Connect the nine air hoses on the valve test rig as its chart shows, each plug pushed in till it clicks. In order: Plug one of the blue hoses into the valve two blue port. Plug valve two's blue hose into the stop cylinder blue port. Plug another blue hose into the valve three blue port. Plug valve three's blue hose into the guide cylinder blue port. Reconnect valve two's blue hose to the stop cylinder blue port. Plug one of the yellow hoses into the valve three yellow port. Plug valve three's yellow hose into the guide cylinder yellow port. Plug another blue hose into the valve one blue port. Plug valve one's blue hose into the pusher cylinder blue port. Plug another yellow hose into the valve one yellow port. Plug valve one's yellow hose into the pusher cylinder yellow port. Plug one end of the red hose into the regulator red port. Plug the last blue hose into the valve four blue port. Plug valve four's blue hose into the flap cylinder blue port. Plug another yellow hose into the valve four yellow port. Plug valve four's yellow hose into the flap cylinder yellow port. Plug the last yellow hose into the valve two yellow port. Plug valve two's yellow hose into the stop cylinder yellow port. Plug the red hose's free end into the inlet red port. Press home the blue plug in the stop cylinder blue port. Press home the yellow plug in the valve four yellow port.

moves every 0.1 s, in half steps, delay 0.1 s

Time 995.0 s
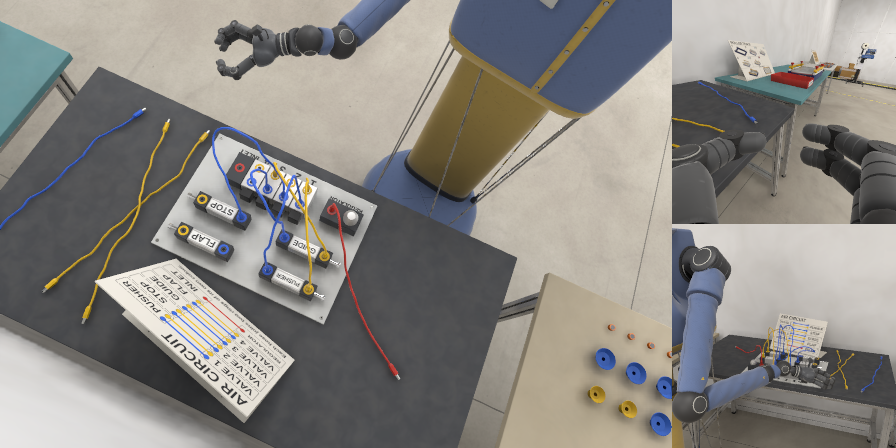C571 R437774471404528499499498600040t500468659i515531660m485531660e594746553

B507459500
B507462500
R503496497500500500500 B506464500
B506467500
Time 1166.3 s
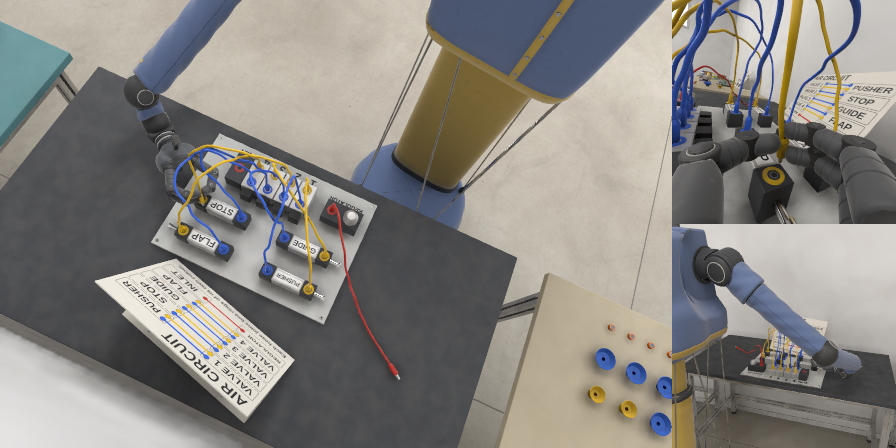C571 R435789366553495416416481448003t500485658i515508662m485512660e466723497

R504504502496500498500
R503504503
R503506503
R503506503
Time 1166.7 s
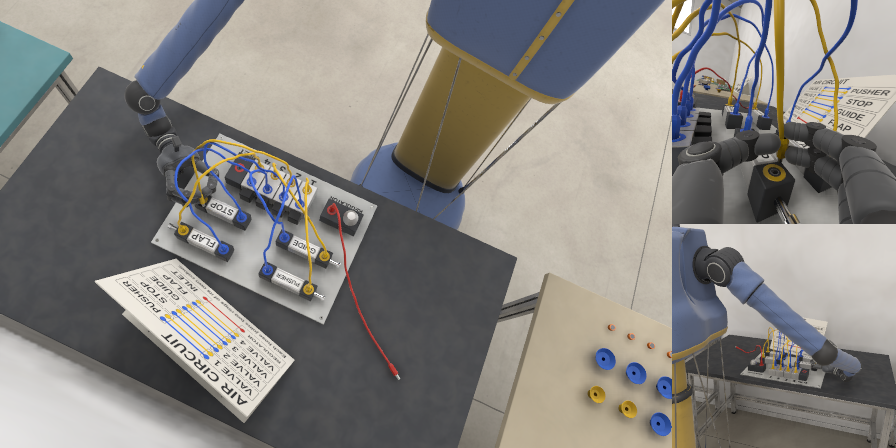C571 R434791367553493416416481449003t500485658i515508662m485512660e465723495

R504506502
Rt500515491i500484490m500487493
Rt500517490i500483489m500486492
Rt500518489m500485491
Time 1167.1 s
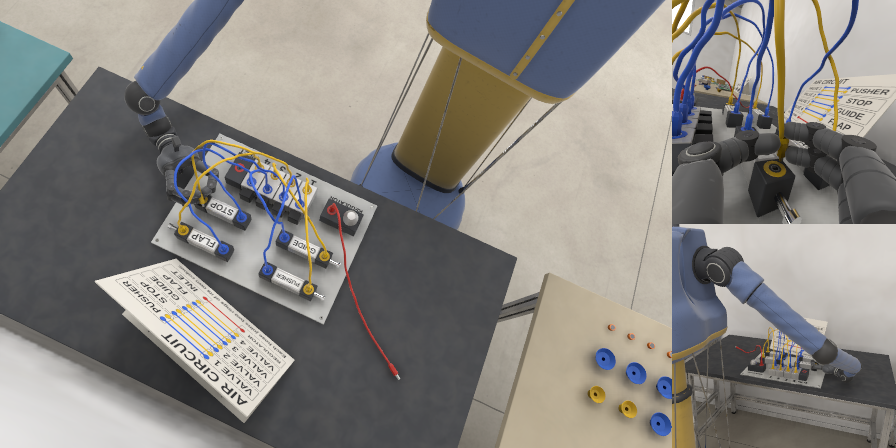C571 R434791367553493416416481449003t500484658i515508662m485513660e465723494

hold
Ri500482488
R503502499505496493500
R501498498508492486500
R500496496510490482500
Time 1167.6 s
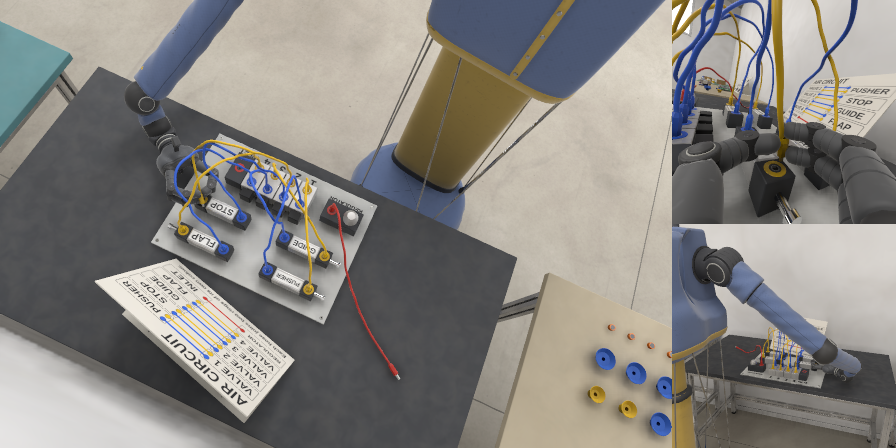C571 R434791367555492417417484447003t500485658i515507662m485513660e463721491

R500492496509490484500
R502488501511494494500
R506486507516498504500
R507486514516500509500
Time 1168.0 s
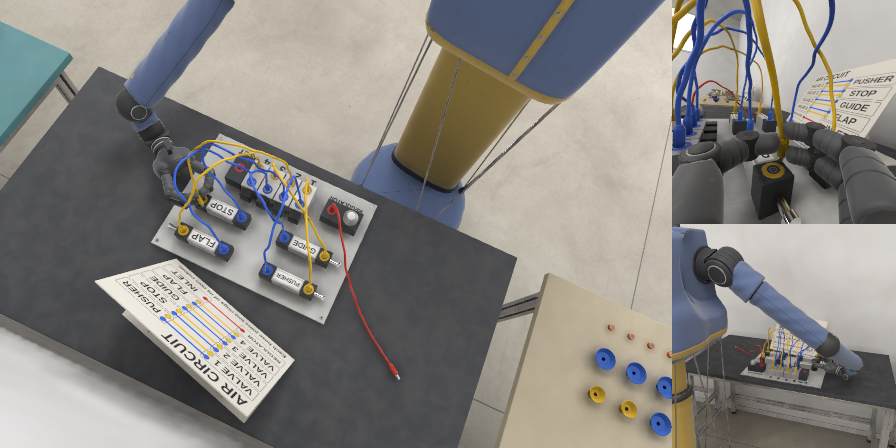C571 R432791367558494419418495442003t500485658i515507662m485513661e460718490

R506488516512502507500t500515492i500485491m500487493
R505494513510502507500t500513493i500487492m500489494
R504498510508500506500t500514492i500486491m500488493
R502500505t500513493m500489494
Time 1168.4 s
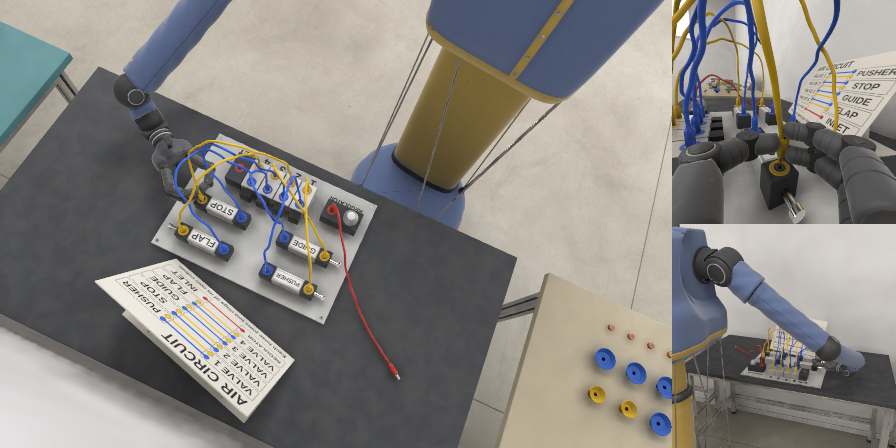C571 R433790369557505418418496443003t500485658i515507662m485513661e462718497

R504504502502500501500
R504506500
R506504502
R506504502t500514492m500488493
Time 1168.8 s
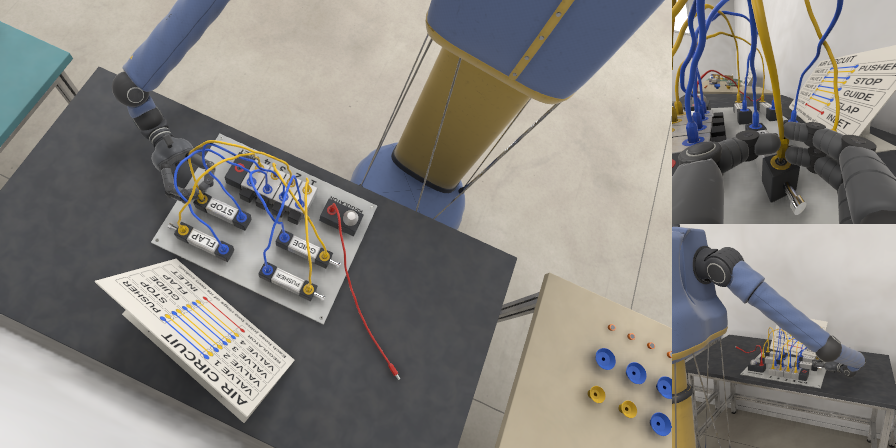C571 R433791370557506418418497442003t500485658i515507662m485512661e462718496

R506504500t500515491i500484490m500486492
Rt500517490i500483489m500485492
Rt500518489i500482488m500485491
hold
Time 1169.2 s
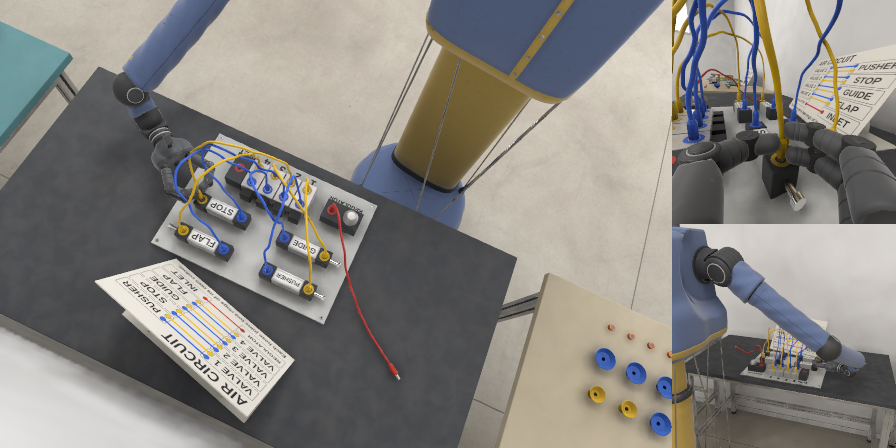C571 R433792370557506418418496442003t500485658i515508662m485513660e462718496

hold
R504500500506500500500
R503500499512498498500
R505500498513498501500
R507500499511500505500
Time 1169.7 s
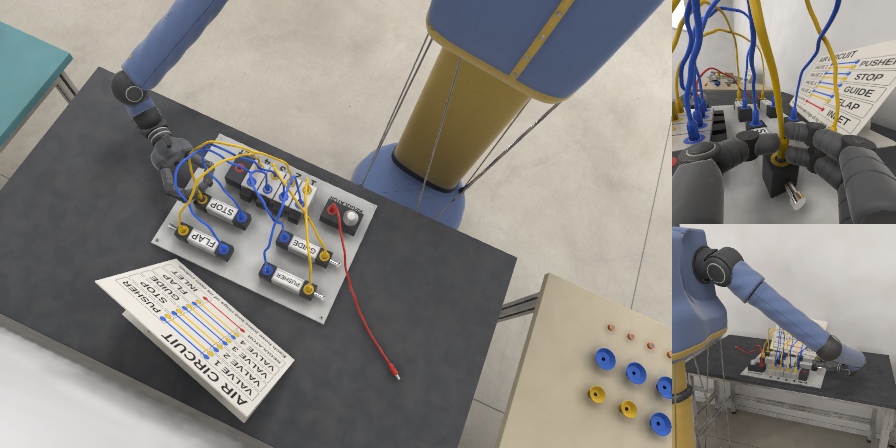C571 R432792370558510419419500442003t500485658i515507662m485513660e461717496

R507500499508500506500
R506502500508500506500
R507502499508500508500
R507504499510502508500
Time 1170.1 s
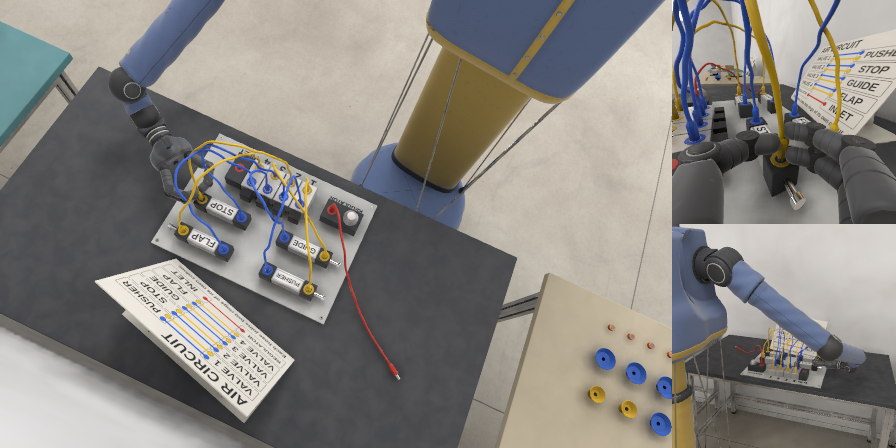C571 R433792369558518420419500442003t500485658i515507662m485513660e461717500

R506504500510502507500
R506504500508500506500
R504506500505500504500
hold
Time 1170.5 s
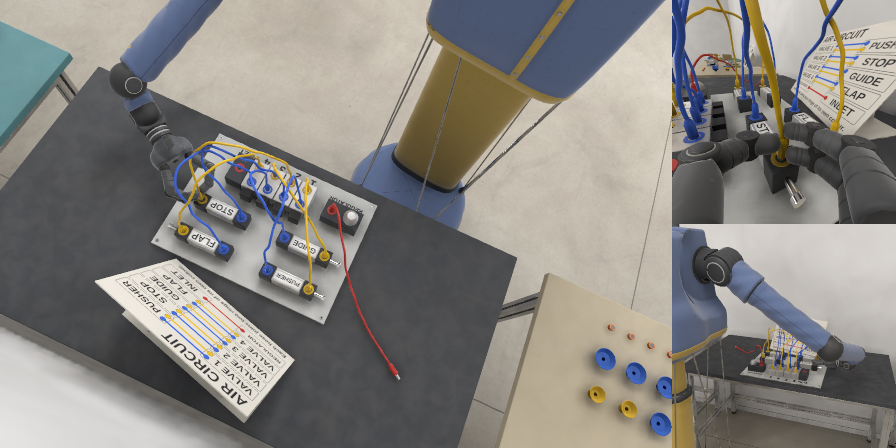C571 R433793369556525421419500442003t500485658i515507662m485513661e462716502

hold
hold
R506504500
R507504499
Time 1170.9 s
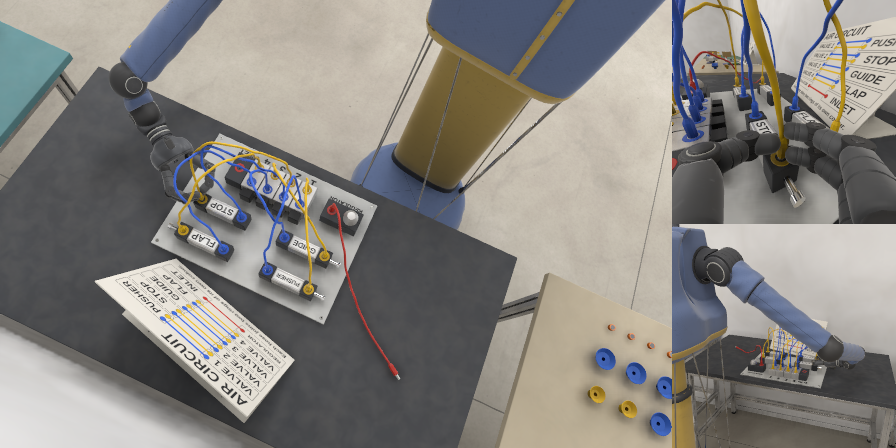C571 R433793369556526421418500442003t500485658i515507662m485513660e462716502

hold
hold
R507502499
R507500499i500483489
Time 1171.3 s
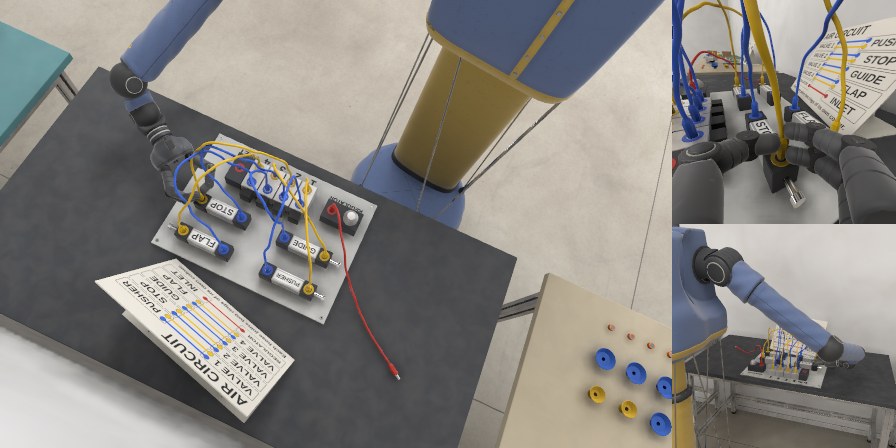C571 R433793368556526421418500442003t500485658i515507662m485513660e462716503

Rt500512493i500490492m500490494
Rt500501498i500503496m500500498
R506500500t500494500i500512498m500508500
Rt500492501i500512498m500509500
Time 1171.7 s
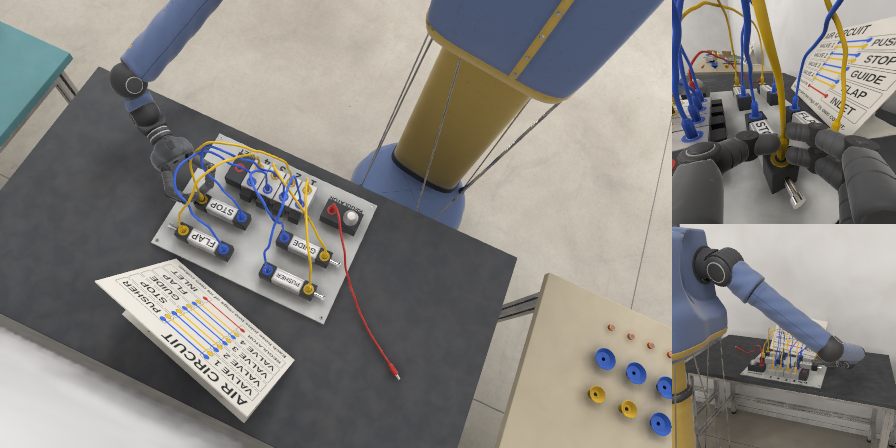C571 R434793368556526421419500442008t500483657i515513661m485514659e462716503

R504498500500500500500t500492502i500511499m500509501
Rt500497501i500505500m500504500
R504496502i500501500m500501500
R503496503498500499500t500501500m500499500
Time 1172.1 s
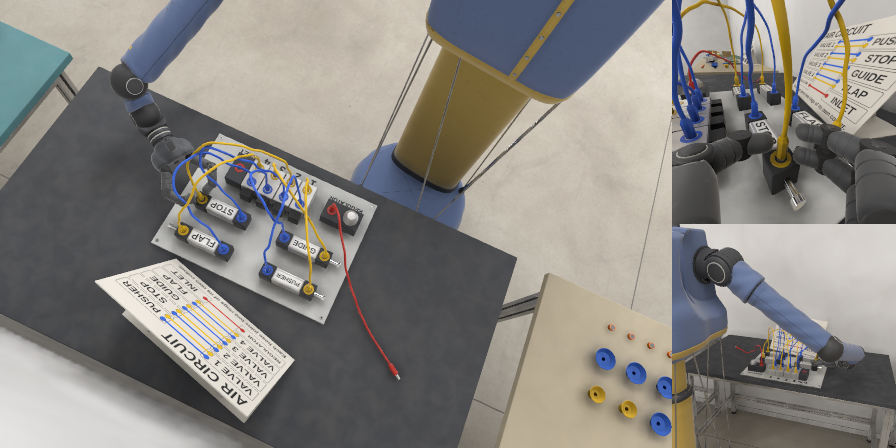C571 R434793368556526421419500442023t500477659i515522660m485522660e462716503

R504496502492500494500
R507496499483502489500
R508496497480502485500
R507494499480502485500
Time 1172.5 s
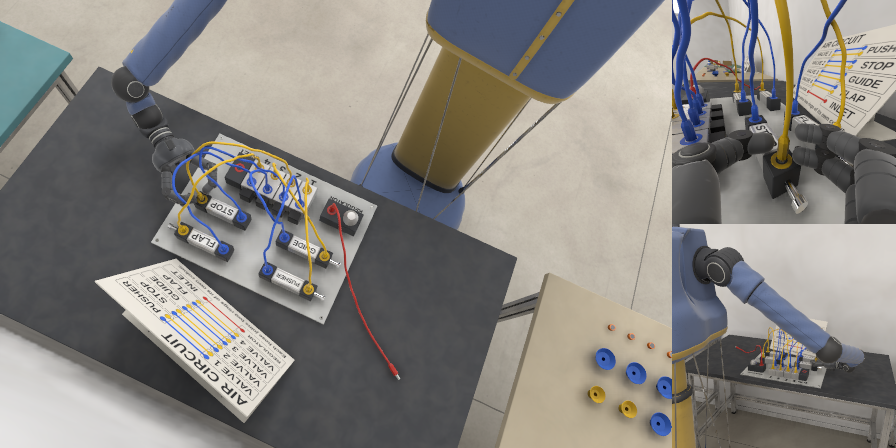C571 R434793368557515419418500443021t500477659i515522660m485521660e463719499

R505494498487502490500
hold
hold
hold
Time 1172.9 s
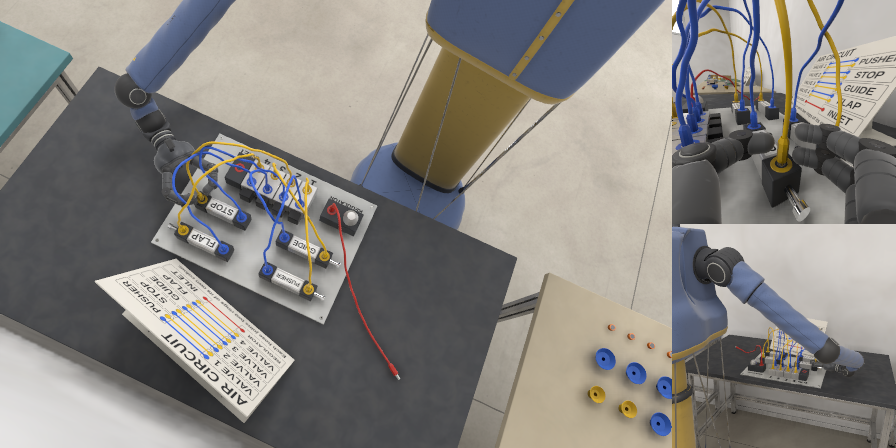C571 R434792368556508418418500443021t500477659i515522660m485521660e464721497

hold
Rt500504500i500496500m500496500
Rt500505500m500495500
R506496500i500496500m500495500
Rt500504500i500496500m500495500
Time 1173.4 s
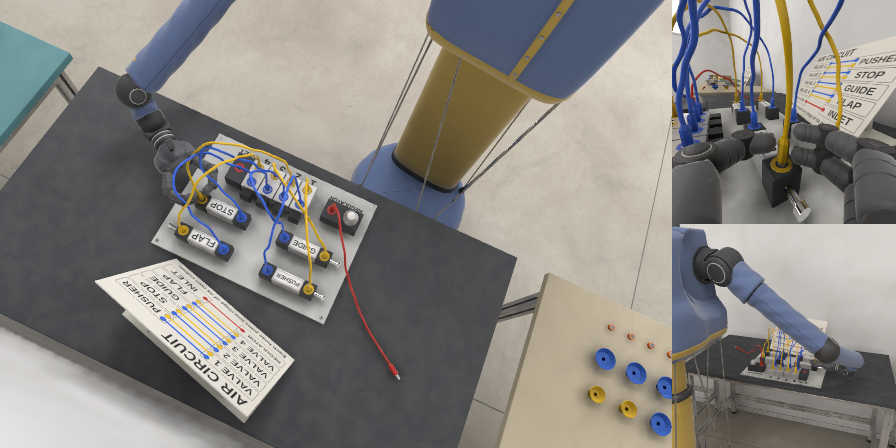C571 R434792368556508418418500443014t500481659i515518660m485517660e464721497

Rt500503500i500496500m500495500
Rt500498500i500496501m500501500
Ri500496500m500501499
Ri500495500
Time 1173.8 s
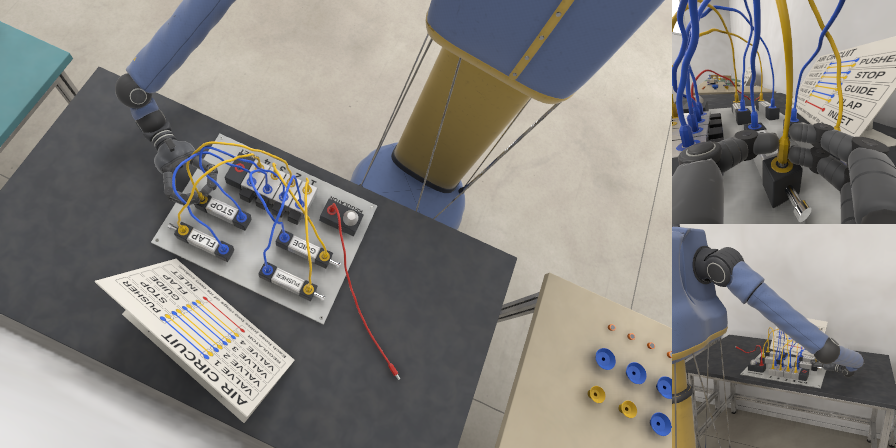C571 R434792368557508418418500443011t500482659i515514660m485516661e464721497

Ri500495500
Ri500495500
Ri500495500
Ri500495500
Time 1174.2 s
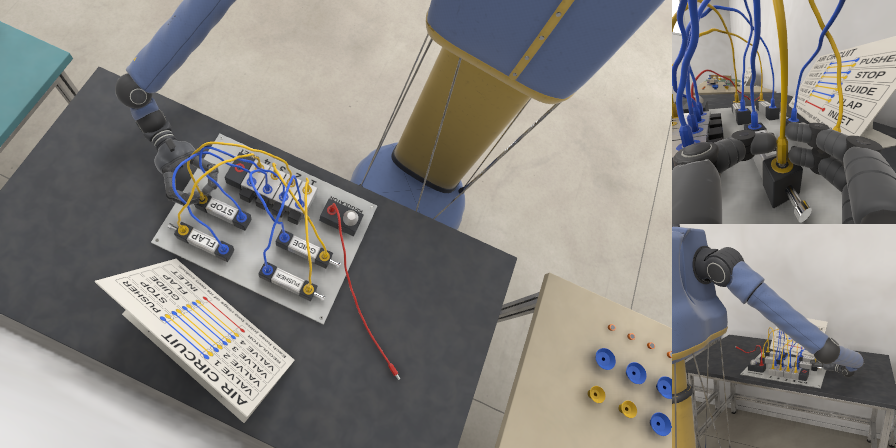C571 R434792368557508418418500443011t500480659i515509660m485517660e464721497

Ri500494499
Rt500505498i500497498m500498499
Rt500512494i500492495m500493497
Rt500518490i500488492m500488494
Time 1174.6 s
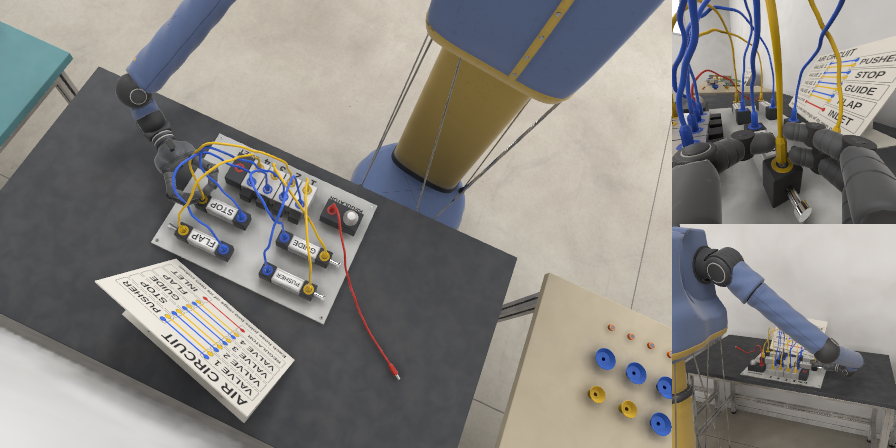C571 R434792368557508418418500443009t500480659i515507661m485516659e464721497

Rt500519489i500485491m500487494
hold
hold
hold
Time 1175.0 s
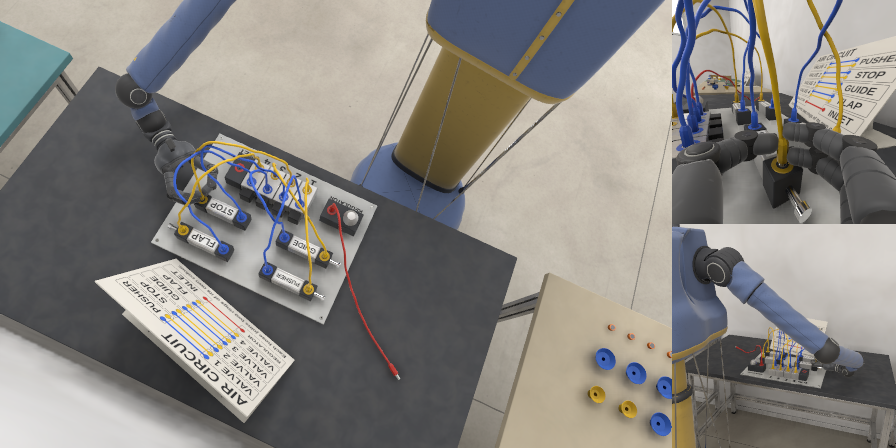C571 R434792368557508418418500443005t500483658i515507660m485514659e464721497

R504500500t500518490m500487494
R504504500
R504508500
R506514500
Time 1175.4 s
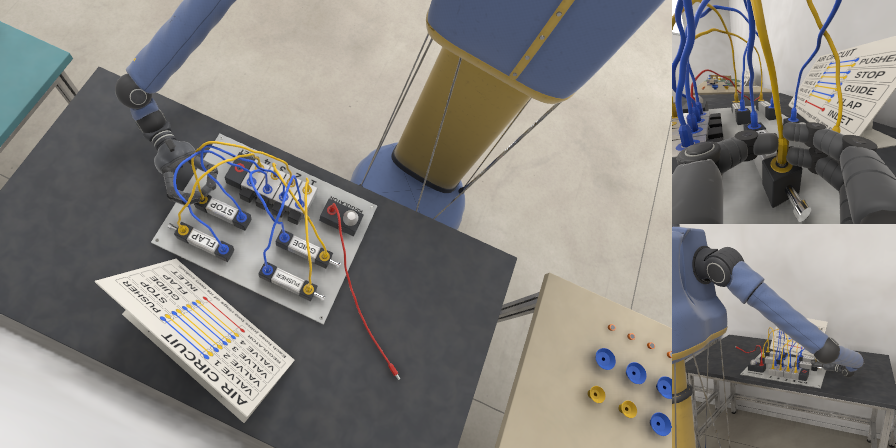C571 R434793368556507418418500443004t500483658i515507660m485513659e463721496

R506516500
R506520500
hold
R506512502
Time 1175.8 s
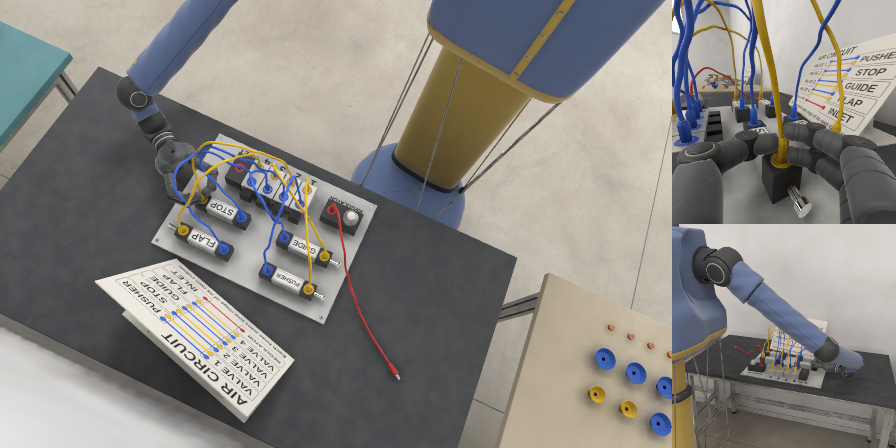C571 R434794368556508418418500443004t500483659i515507660m485513659e463721494

R506512502t500518489i500484491
hold
R506506502
R506500502
R506496502
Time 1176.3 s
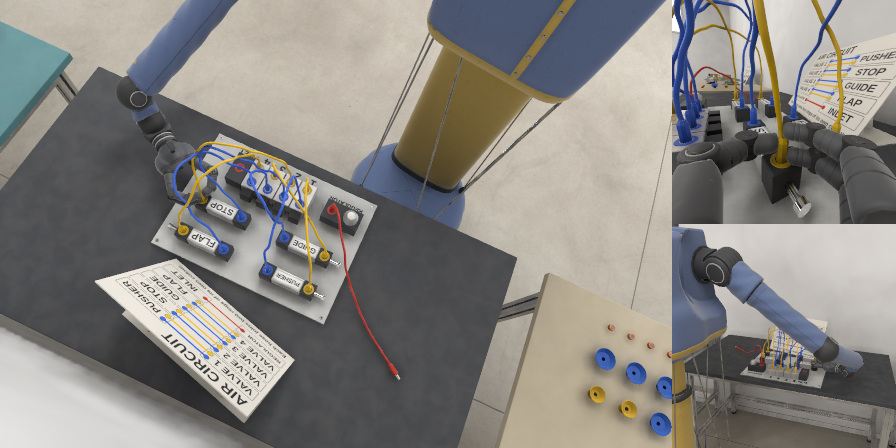C571 R434794368556508418417500444004t500483659i515507660m485513659e463721495

R506492502498498499500
hold
hold
R506496500t500517490i500485491m500488494
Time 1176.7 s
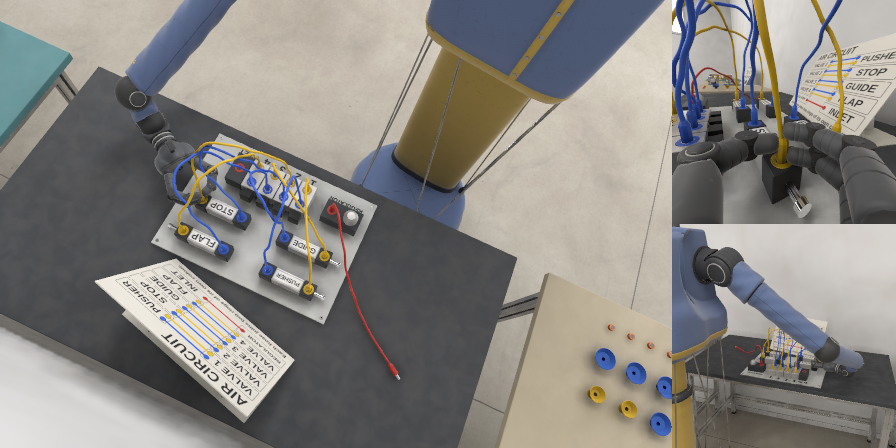C571 R434794368557508418418500443004t500483659i515507660m485513659e463720495

R506500500t500513493i500488494m500491496
hold
hold
Rt500509494i500494495m500495497
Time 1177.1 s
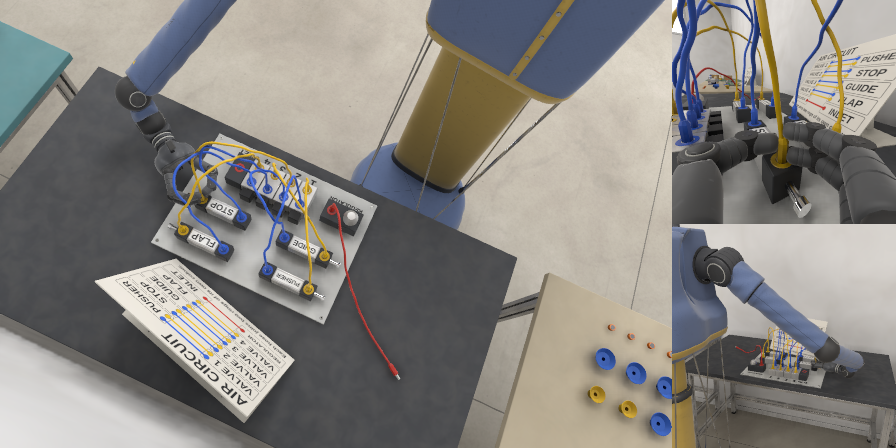C571 R434794368557507418418500443005t500483659i515507661m485514660e463720495

Rt500500498i500506498m500503499
Rt500493501i500514499m500508501
Rt500493501i500514500m500509501
Rt500493501i500511500m500509501
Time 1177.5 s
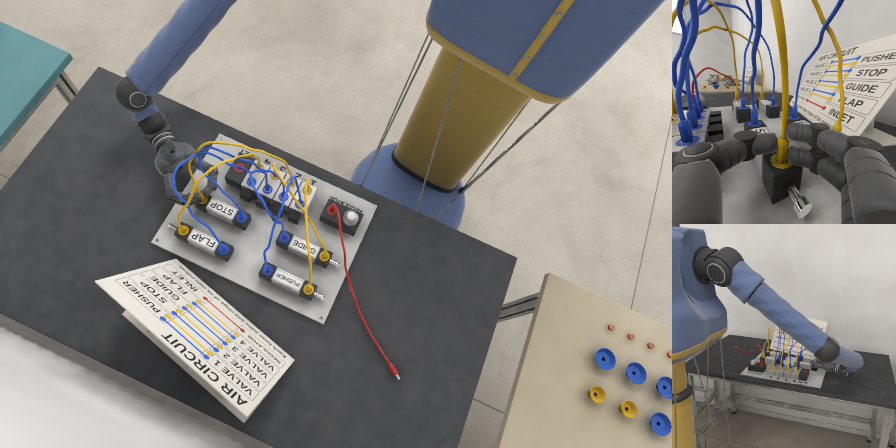C571 R434794368557507418418500443015t500479659i515516660m485517659e463720495

Rt500498499i500505500m500507501
Rt500500499i500501500m500506501
R504496502t500500499i500501500m500505501
R499492508m500505501
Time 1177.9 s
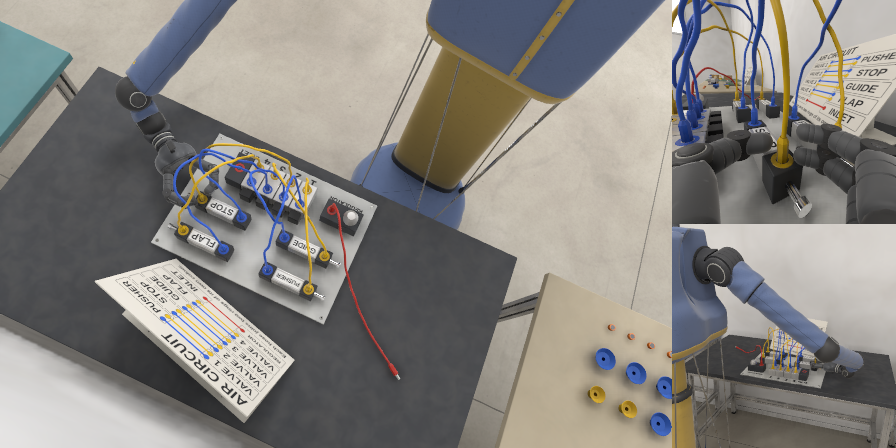C571 R434794368557507418418500443025t500476658i515523660m485524660e463720495

R492488518t500499500m500503501
R481482535
R472476551m500497500
R459470565
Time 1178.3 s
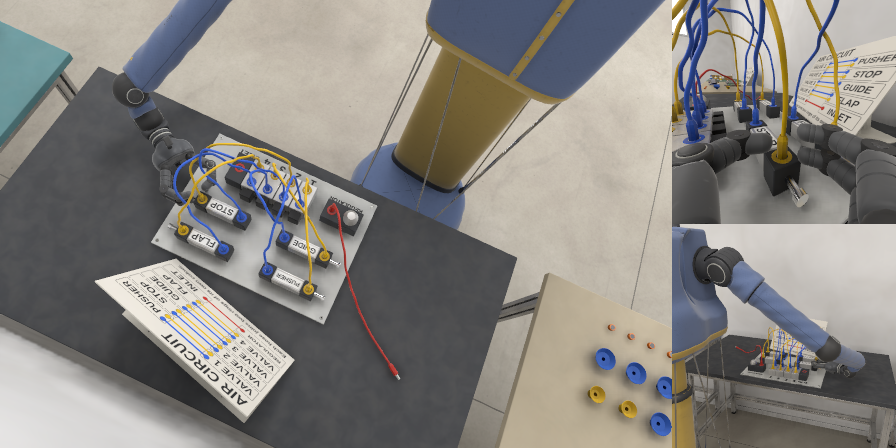C571 R431792373557507418418500443028t500475658i515524660m485527661e461716498

R455466570t500495500i500505500m500502499
R454462559t500493500i500507500m500505499
R455456540m500505500
R453438528i500503500
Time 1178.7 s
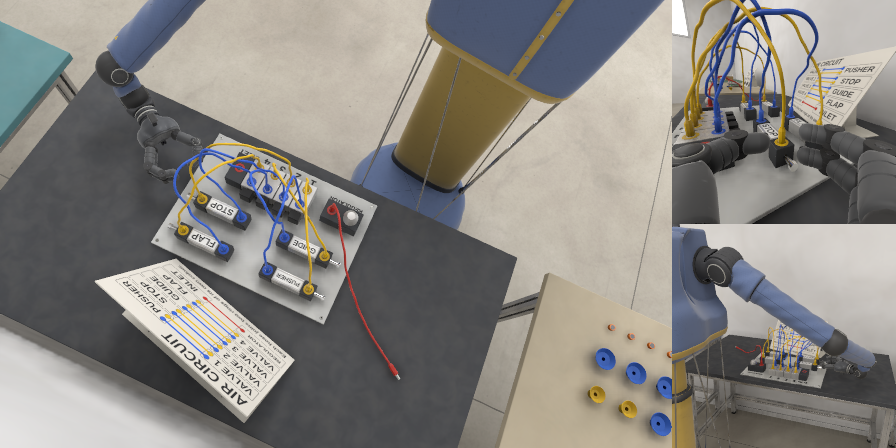C571 R420786386557507418418500443037t500470658i515529660m485529660e455707500

R450416527499496502500
R459398520497490507500
R475390507495486513500e451398503
R494394493494484515500e460402513
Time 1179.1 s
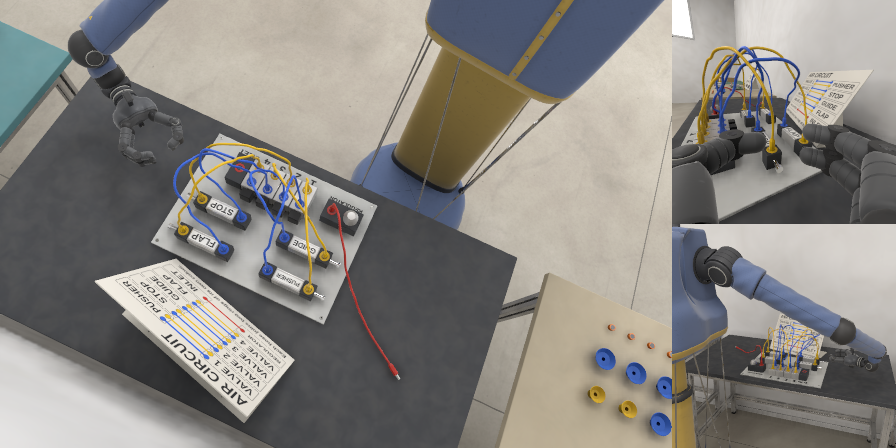C571 R409769390560508420420496440040t500468658i515530660m485530660e446690501

R508400486493482517500e466404509
R516410478493482517500e471414501
R522420474494484515500e476426496
R527428472492484514500e481436490
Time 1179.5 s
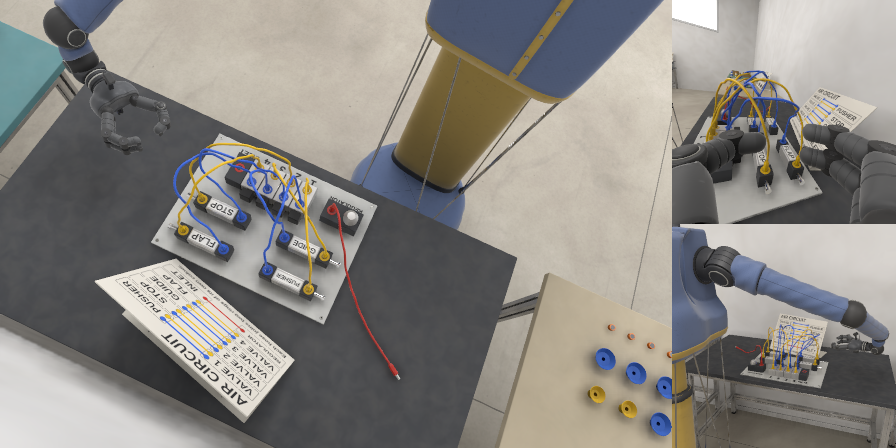C571 R410750387568512428430485430040t500468658i515530660m485530660e441672505

R521444481493488510500
R513472490
hold
hold
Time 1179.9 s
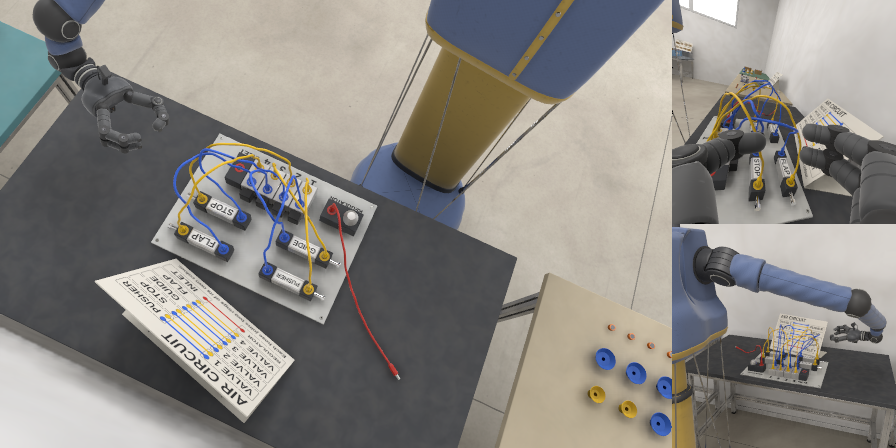C571 R413741384572514432436479427040t500468658i515530660m485530660e439666504

hold
R523468481496492509500
R539442464491484516500e483464458
R549426451487480521500e480462444
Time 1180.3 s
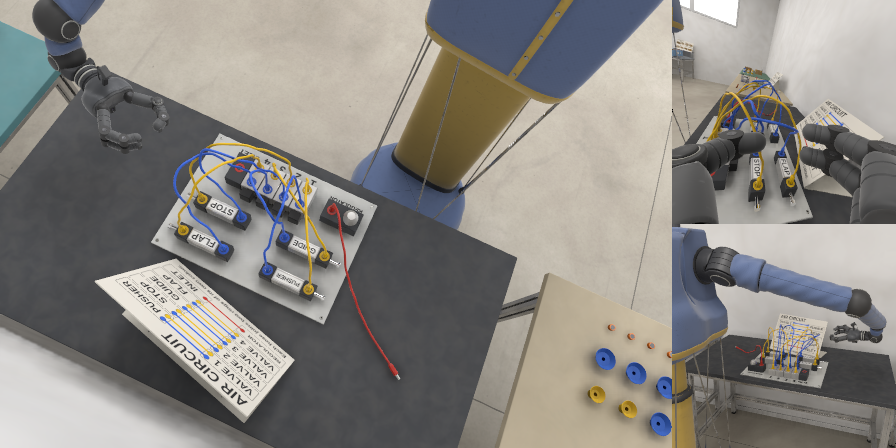C571 R415737382574515435439475425040t500468658i515530660m485530660e438662502

R559428442486476522500e481458438
R568430437485474524500e482450440
R574434433485474526500e481454442
R578440433483474525500
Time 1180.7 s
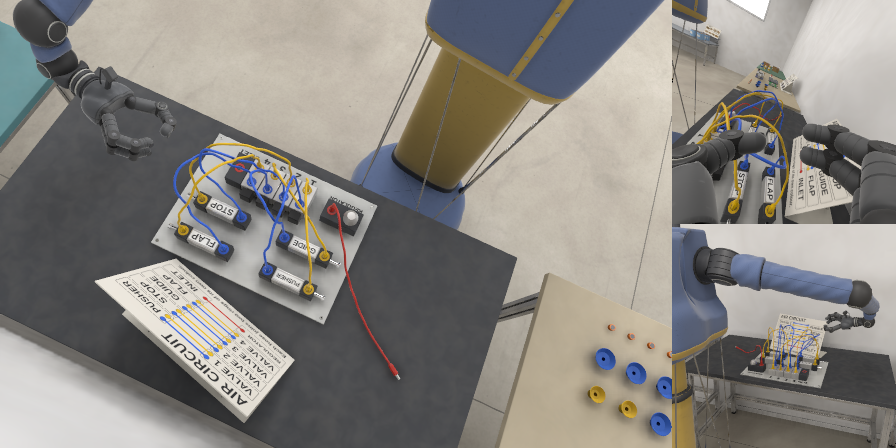C571 R426724370581522445457458420040t500468658i515530660m485530660e435654494

R578450433483474525500
R577458435483474525500
R578464433483474525500
R578470433483476525500
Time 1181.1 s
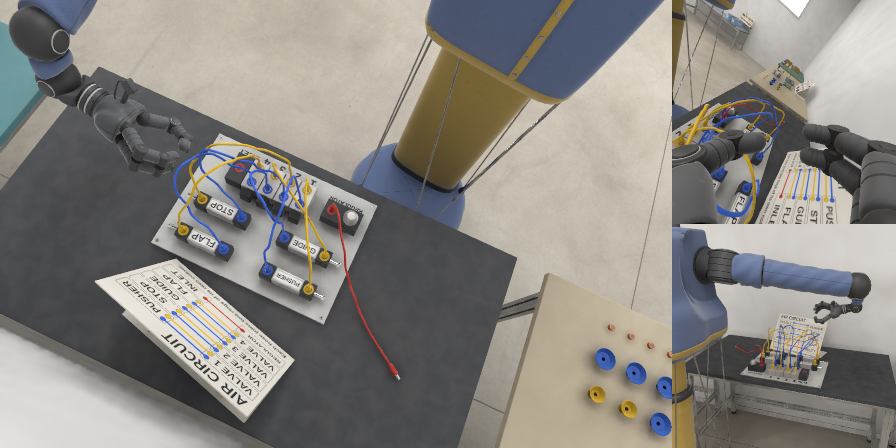C571 R441715356585532457481443420040t500468658i515530660m485530660e433648484

R581472432481474525500
R580478434483474525500
R577482435483476525500
R579486436483476525500
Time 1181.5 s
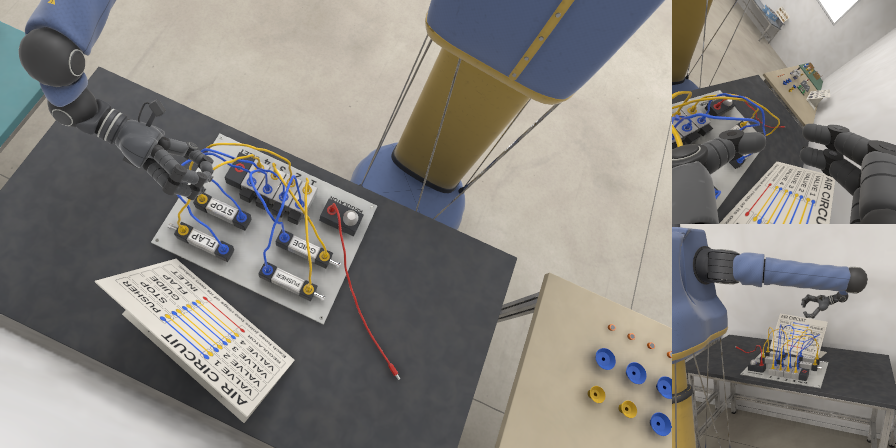C571 R457710342585542468507432427040t500468658i515530660m485530660e432644470

R581492436483474525500
R579496436483474525500
R579500436483474525500e506474414
R579502436483474525500e511474413
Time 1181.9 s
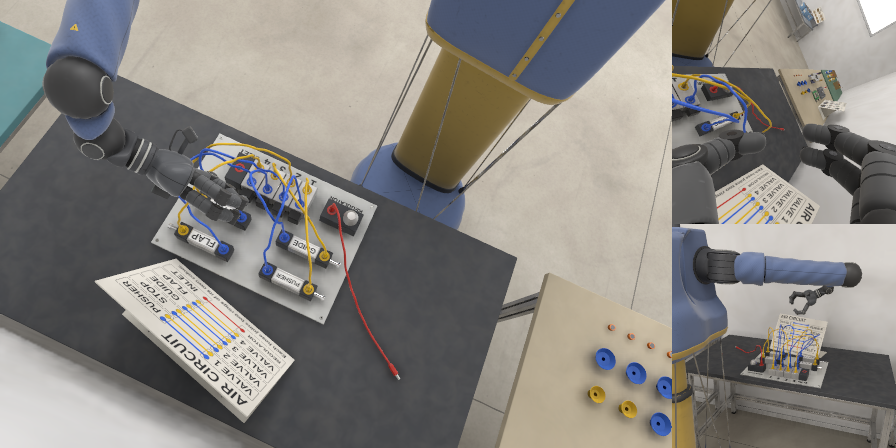C571 R473710328581554478532427440040t500468658i515530660m485530660e433640454

R577506437483476525500e512476416
R578512439485476524500e515476413
R575512440485474524500
R577516441485472526500
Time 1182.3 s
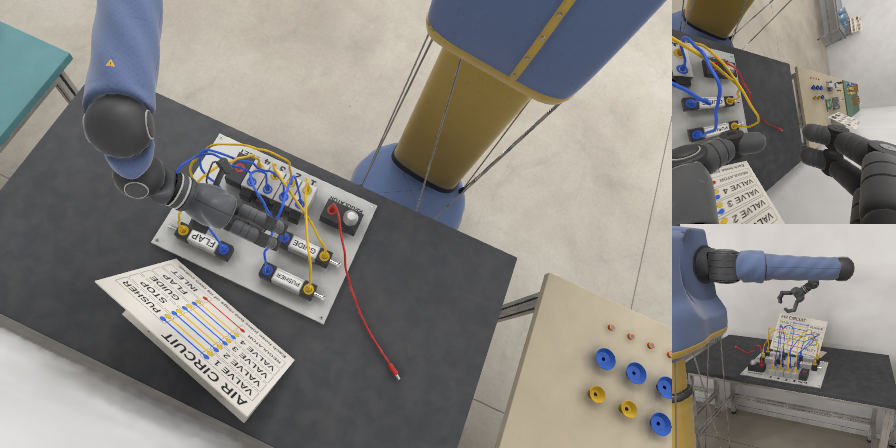C571 R488713315575565486555428456040t500468658i515530660m485530660e436635435

R575518440485474526500
R577524441487474527500
R573526444487474525500
R573530444487472525500e544472401
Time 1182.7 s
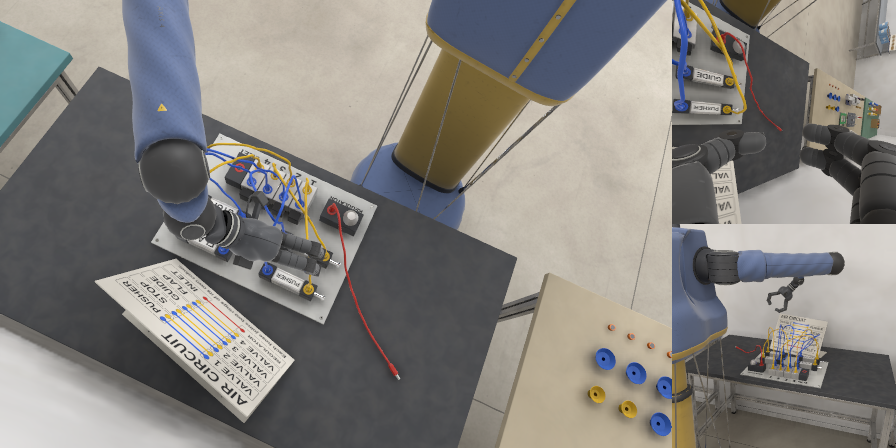C571 R503718302564577493574437476040t500468658i515530660m485530660e443630416

R573536446489472526500
R571536445488472528500
R570540447488472528500
R571544450489472526500
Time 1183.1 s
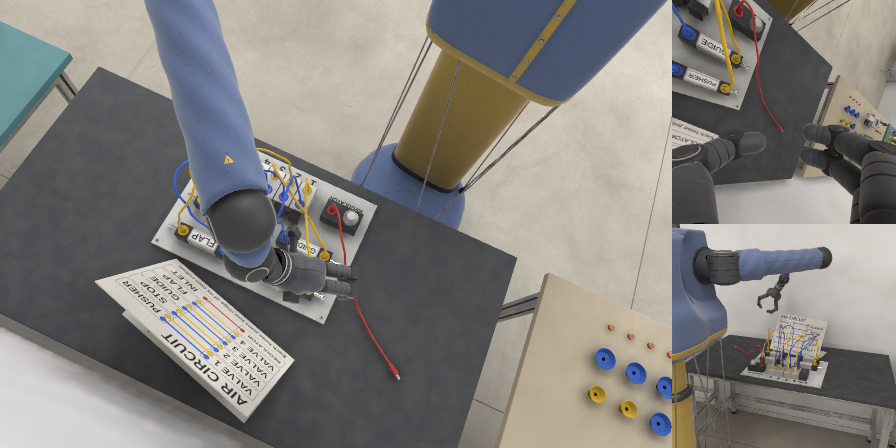C571 R517726290550587499587450498040t500468658i515530660m485530660e454625395

R569548451491472527500
R569552449490472528500
R569556451490472528500e581490406
R568560453491472527500
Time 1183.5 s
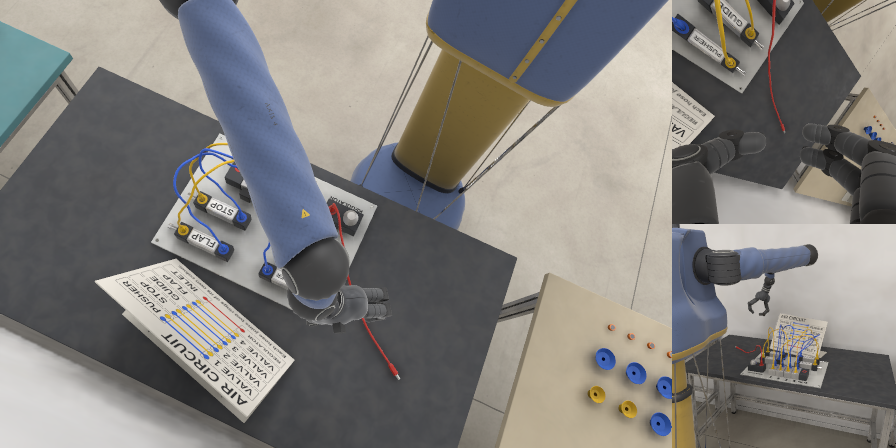C571 R530737280533594502593468519040t500468658i515531660m485530660e469623375

R566564456491472527500
R565572458491472527500
R563576459491472527500
R561582458494474526500
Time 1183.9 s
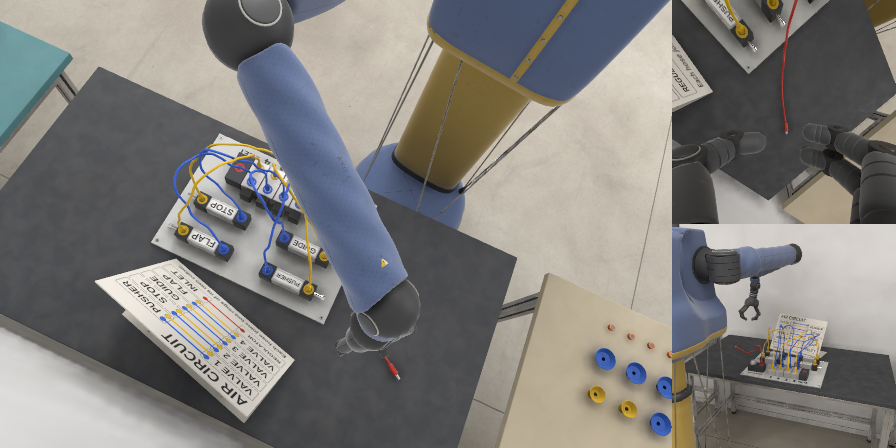C571 R543752270515599502591486540040t500468658i515531660m485530660e489625357

R559588462495480522500e604538429
R555594467496486516500
R548596473
R543604479
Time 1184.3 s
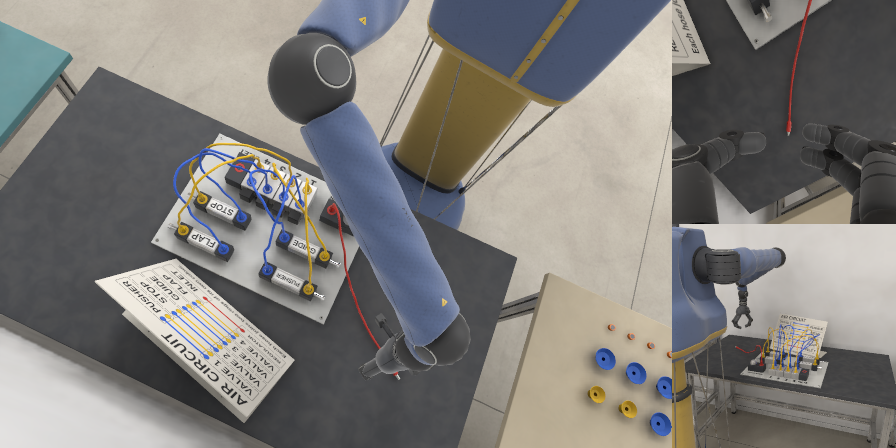C571 R554771262501600501585499552040t500468658i515531660m485530660e508636345

R538604481
R531602489
R523588497
R517570501e530554495
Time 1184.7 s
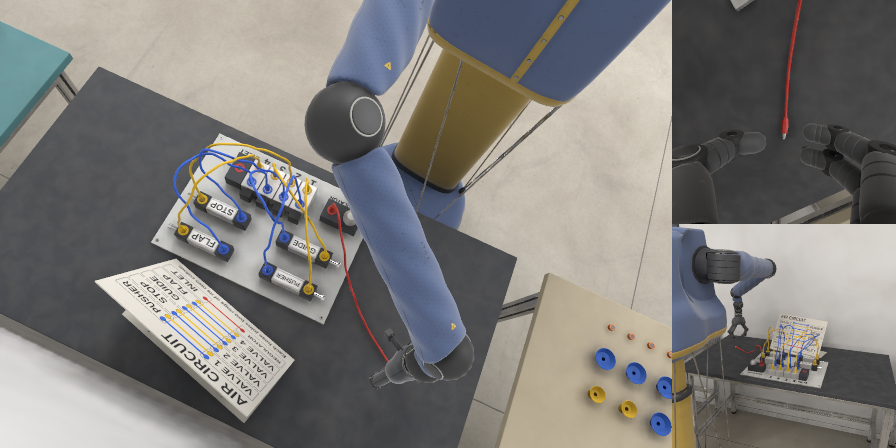C571 R561792258501600501585499552040t500468658i515531660m485530660e518652341

R511554505
R507534505497500501500
R503514503
hold
